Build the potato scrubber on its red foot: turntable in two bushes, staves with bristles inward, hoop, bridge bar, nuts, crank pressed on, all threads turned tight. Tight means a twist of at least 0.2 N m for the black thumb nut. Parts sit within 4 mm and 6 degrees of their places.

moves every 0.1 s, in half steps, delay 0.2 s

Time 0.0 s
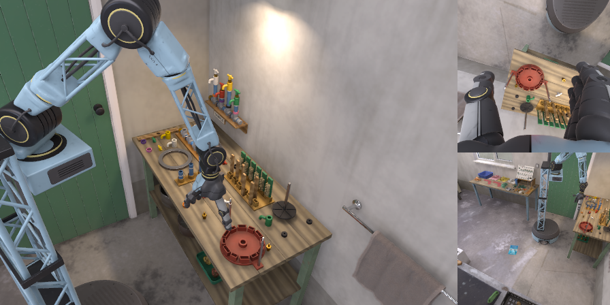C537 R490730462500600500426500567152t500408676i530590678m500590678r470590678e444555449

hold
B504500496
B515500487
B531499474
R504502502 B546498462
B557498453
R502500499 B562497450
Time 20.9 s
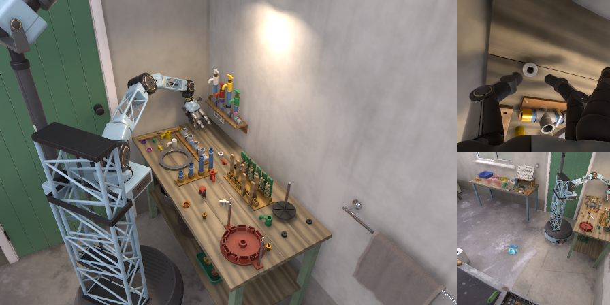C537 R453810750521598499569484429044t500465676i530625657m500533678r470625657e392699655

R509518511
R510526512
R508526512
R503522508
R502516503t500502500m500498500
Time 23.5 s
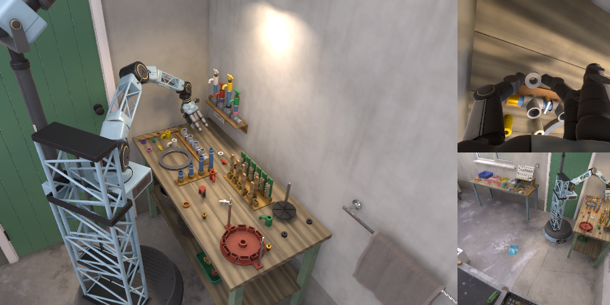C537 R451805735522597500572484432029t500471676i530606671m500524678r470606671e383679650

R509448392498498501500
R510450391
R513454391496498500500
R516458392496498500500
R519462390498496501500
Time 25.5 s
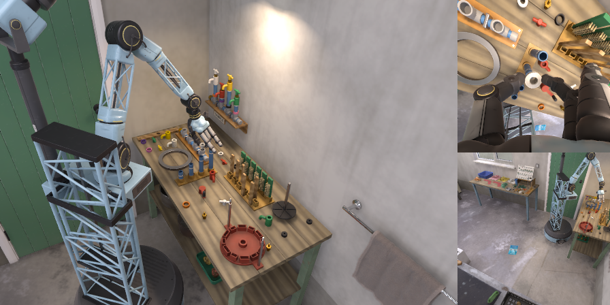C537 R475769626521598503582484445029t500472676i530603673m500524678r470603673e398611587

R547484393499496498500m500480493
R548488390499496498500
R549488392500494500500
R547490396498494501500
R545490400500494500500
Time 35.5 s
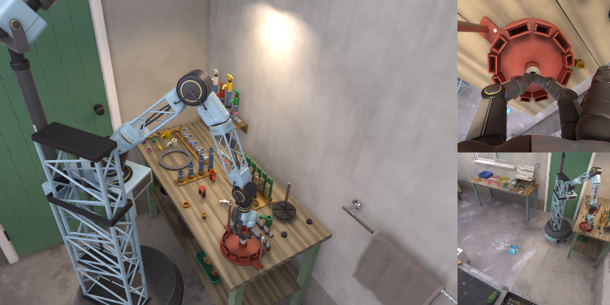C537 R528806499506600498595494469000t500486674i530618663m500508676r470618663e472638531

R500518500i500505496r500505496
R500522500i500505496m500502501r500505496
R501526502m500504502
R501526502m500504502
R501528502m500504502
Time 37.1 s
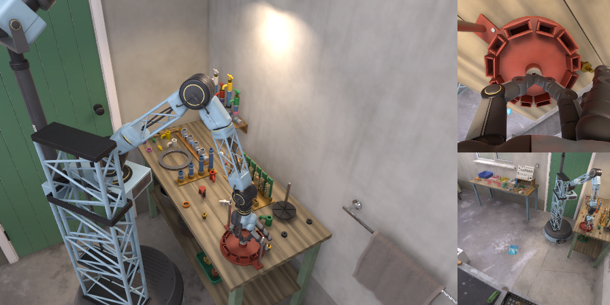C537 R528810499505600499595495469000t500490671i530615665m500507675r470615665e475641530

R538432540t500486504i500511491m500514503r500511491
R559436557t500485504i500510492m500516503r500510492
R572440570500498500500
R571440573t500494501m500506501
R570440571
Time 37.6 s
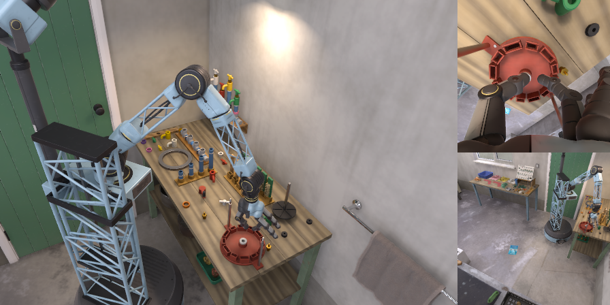C537 R537796507506600498595494469018t500478675i530623658m500520678r470623658e470636538

R571442573
R573442572500498500500
R573440572
R572440570
R572440570
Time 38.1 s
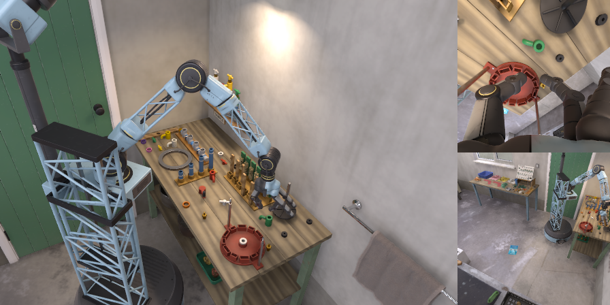C537 R555781525506600498595494470025t500474676i530625657m500523678r470625657e468636551

R572440570
R573442572500498500500
R568444568
R563448564
R549466549
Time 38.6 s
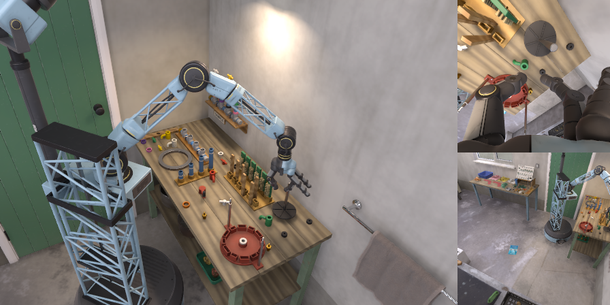C537 R574766543505600498595494471026t500474676i530625657m500523678r470625657e470639560

R533488533
R517514515
R508528505
R501526502
hold
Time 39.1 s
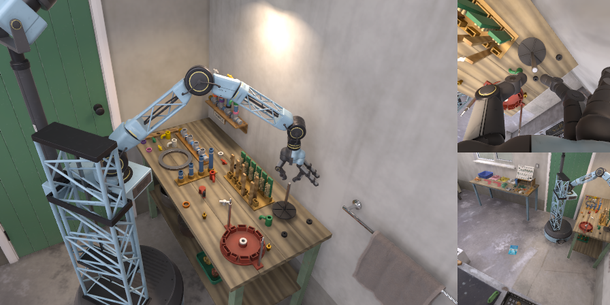C537 R583762552505600498596494471026t500474676i530625657m500523678r470625657e474645564

R498502501
R499500498
hold
hold
hold
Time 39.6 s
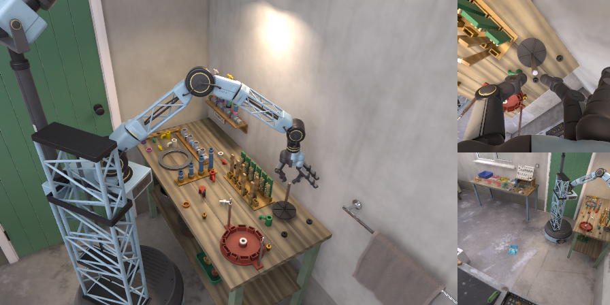C537 R583765552506600498596494471026t500474676i530625657m500523678r470625657e475646564

R504516502
R510532505
R509540503
R506532501t500502500m500498500
R499520498t500505500m500494500
R498512501
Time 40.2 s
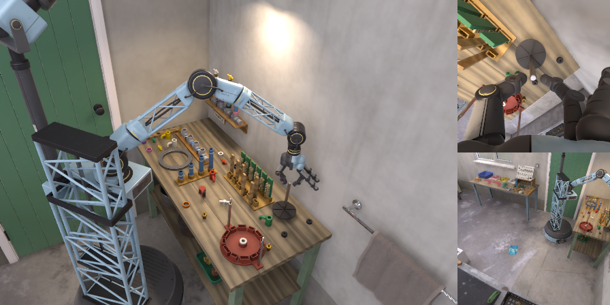C537 R585770553505600498596494471026t500474676i530625657m500523678r470625657e477650564

Rt500505500m500494500
Rt500505500m500494500
Rt500505500m500494500
Rt500502500m500494500
R500500500t500510496i500497503m500484493r500497503
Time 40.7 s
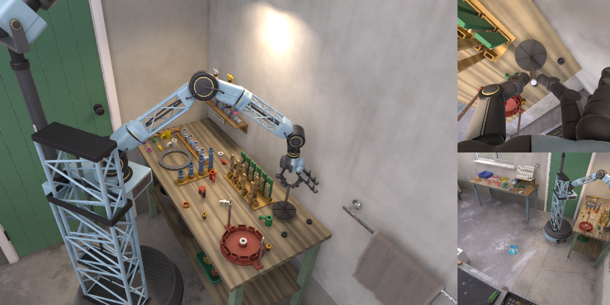C537 R584773553505600498596494471013t500480676i530625657m500516678r470625657e478651564

Rt500520490i500493506m500469483r500493506
Rt500529485i500493506m500459473r500493506
Ri500492506r500492506
Rt500528486i500492506m500459474r500492506
Ri500492506r500492506
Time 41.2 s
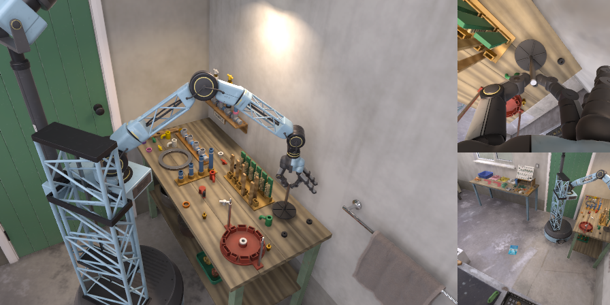C537 R585773553506600498596494471007t500482675i530619662m500513678r470619662e478651564

Ri500492505r500492505
R500496500i500492505r500492505
Ri500492505r500492505
Ri500492505r500492505
Ri500492504r500492504
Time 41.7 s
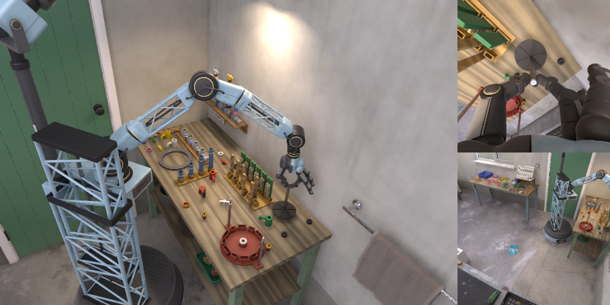C537 R585773553506600498596494471007t500482675i530607670m500513678r470607670e478651564

hold
hold
R500474500i500496501r500496501
R496454498
R485440488
R468442473
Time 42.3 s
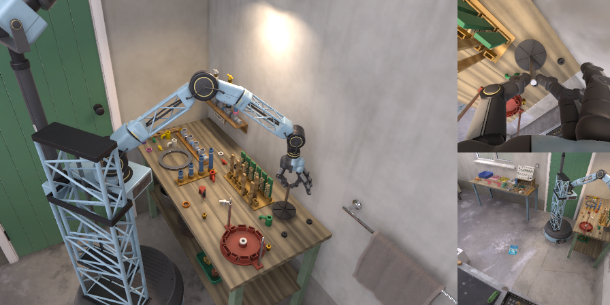C537 R585772553505600498596494471007t500482675i530597675m500513678r470597675e478651564

R452446452
R434448435
R423450426
R419452424
R419458424e442442473
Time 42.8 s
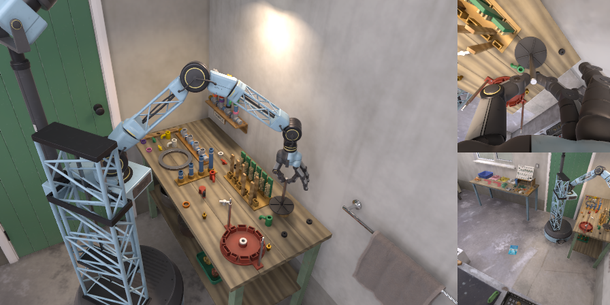C537 R576759545506600498596494471006t500483675i530594676m500513678r470594676e469638560

R418466422
R417476420
R416486418
R415498417
R417508420
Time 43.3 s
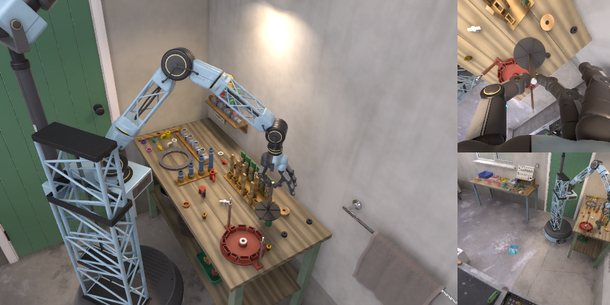C537 R556750525506600499596494471006t500483675i530594676m500513678r470594676e454623552

R417514420
R419518424
R433520436
R452524455
R475530476
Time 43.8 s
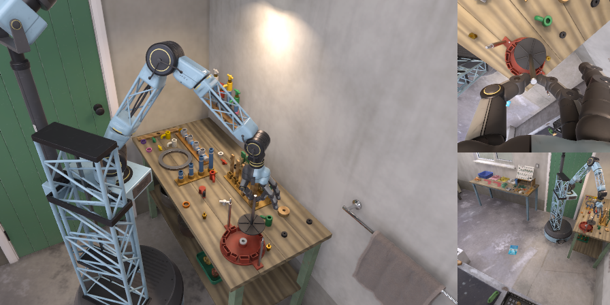C537 R535752505506600499596494471006t500483675i530594676m500513678r470594676e444616543

R492532491
R497522499
R500508500
R500498500
R500498500
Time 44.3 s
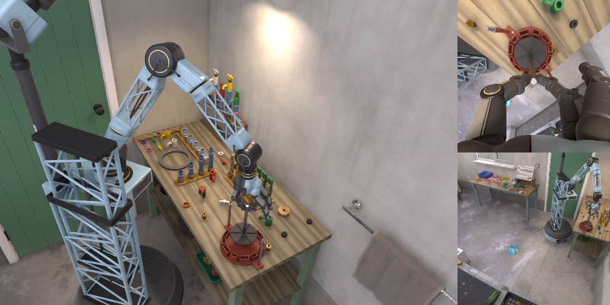C537 R528760499505600499596495471006t500483675i530594676m500513678r470594676e445616540

hold
hold
hold
R500498500
R499504498503500498500
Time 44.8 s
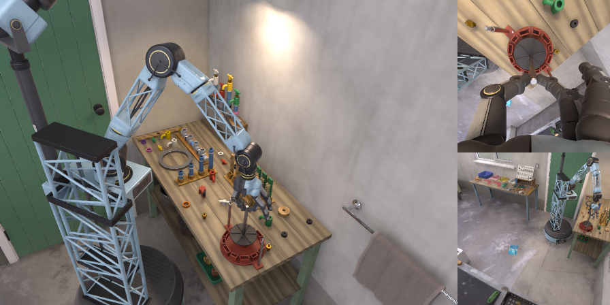C537 R528760499505600498596494471006t500483675i530594676m500513678r470594676e445616540

R498508497504500495500
R497508495
R496508498503500498500
R497510499503500498500
R498510497
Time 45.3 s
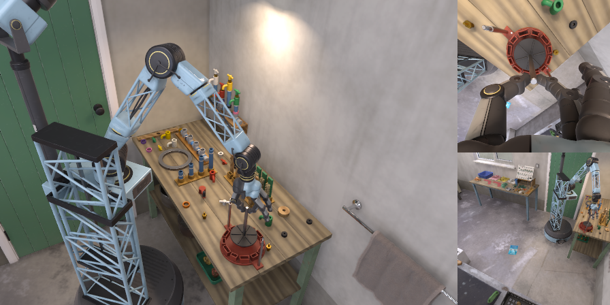C537 R528762498508600500595493471006t500483675i530594676m500513678r470594676e445616538

R499508498
R500508500
R500510500
R498510501
R498510501
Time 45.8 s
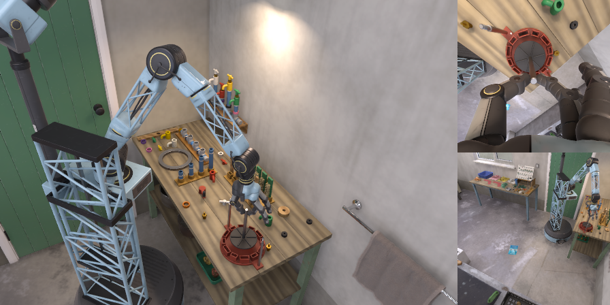C537 R528765498508600502595492471006t500483675i530594676m500513678r470594676e447617537

R498510501
R500512500t500521490m500468482
R500508500t500507497m500488495
R500504500t500499500m500500501
Rm500501500
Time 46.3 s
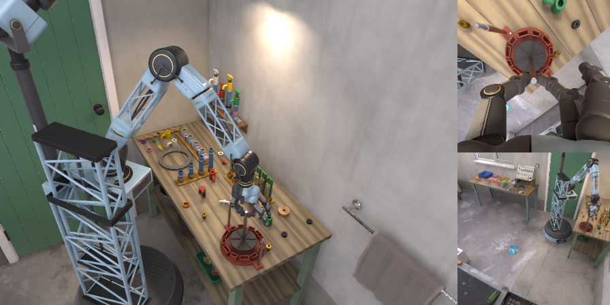C537 R528768498508600502595492471006t500483675i530594676m500513678r470594676e449618536

Rt500499500
Rm500500499
Rt500497500i500502499m500502499r500502499
Rt500493500i500511495m500508499r500511495
Rt500491500i500520489m500510500r500520489
Rt500494500m500507500
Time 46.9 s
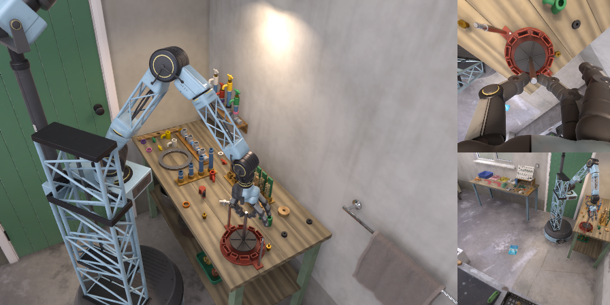C537 R528769498509600502595492471013t500480675i530595675m500516678r470595675e449618536

Rt500498500i500515490m500502500r500515490
Rt500501500i500512492r500512491
R500496500i500510493r500510493
R500480500i500506495r500506495
R500462504i500503497r500503497
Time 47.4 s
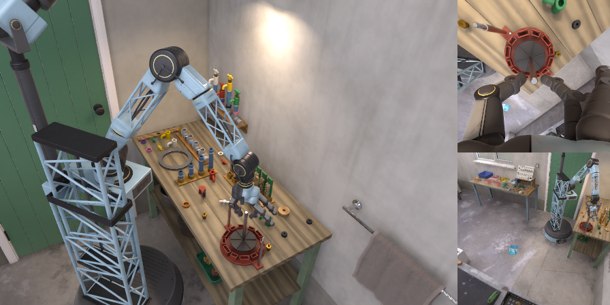C537 R528769498508600502595492471027t500474676i530620661m500524678r470620661e449618536

R502456522500504500500t500502499i500501499m500497499r500501499
R503462546500510500500t500508498i500499500m500487496r500496503
R507466574499518503500t500501500i500503497m500499500r500501500
R509464594499522503500t500507498i500502499m500491497r500497503
R513464608498524501500t500497501i500503497m500506502r500503498
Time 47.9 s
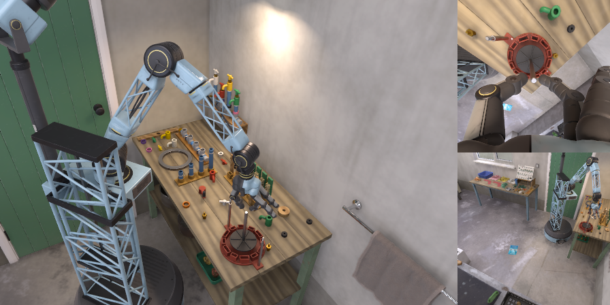C537 R529761504509600501594492467016t500478675i530620662m500517676r470622659e444615539

R512466611498526501500i500505496m500505502
R511472612499526503500
R512480614499526503500
R514490613499526503500i500501499
R513496616500528500500
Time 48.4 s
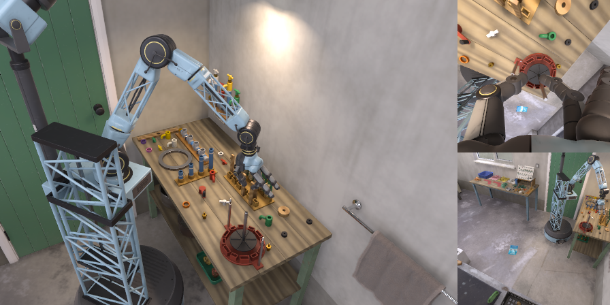C537 R531752530507600498584493447022t500476675i530624658m500522678r470625657e437613553

R512504614501528502500
R512508614501526502500
R515514614499526503500
R515514614498526501500
R512518611500526500500
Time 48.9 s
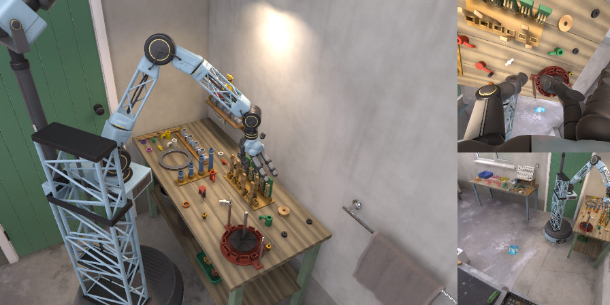C537 R535752559505600496569494428023t500476675i530624657m500522678r470625657e436617569

R510520603501524502500
R508516578501518502500
R507510555501512502500
R503506527502506499500
R501502509
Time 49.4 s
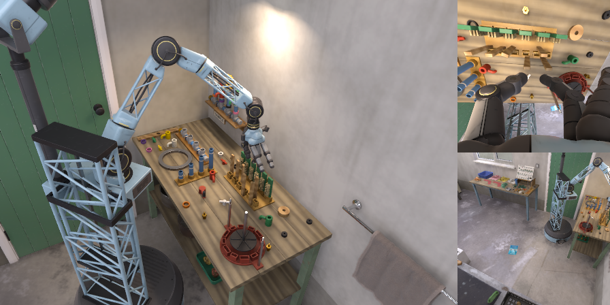C537 R538757583503600494554494416023t500476675i530625657m500522678r470625657e438625584

hold
R500500500
R500500500
hold
hold
hold
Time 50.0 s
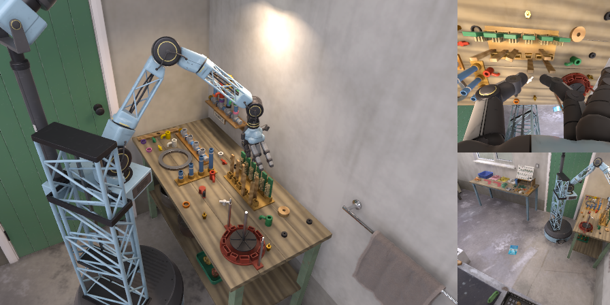C537 R538757586503600495552494415023t500476675i530625657m500522678r470625657e438626586

hold
hold
R500502500
hold
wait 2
R500482500
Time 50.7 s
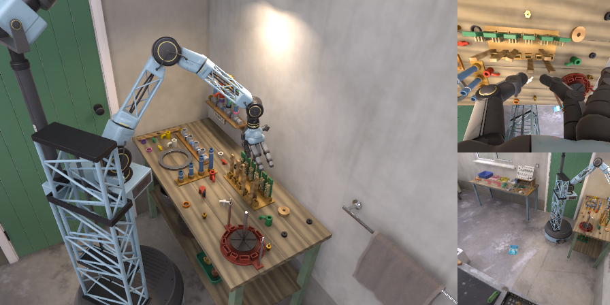C537 R538757586503600495552494415023t500476675i530625657m500522678r470625657e438626586

R499470498t500497500m500503500
R493478497500502500500t500495500m500505500
R487506494
R481544493
R476572489500502500500
R472588487
